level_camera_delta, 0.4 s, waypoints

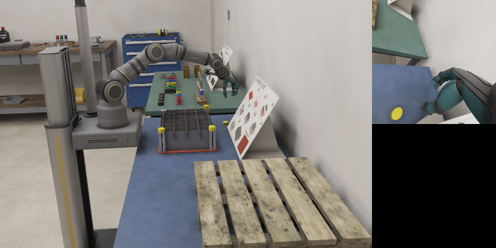R 210 509 1954, 1 100 -2, 79 1 61, 42, tips 12 12 105, 20 66 105, 5 67 105. Base. Camera 1444, -1 32 95, 100 3 0

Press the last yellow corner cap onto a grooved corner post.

R500500500t500500500i500500500m500501500 B547511500
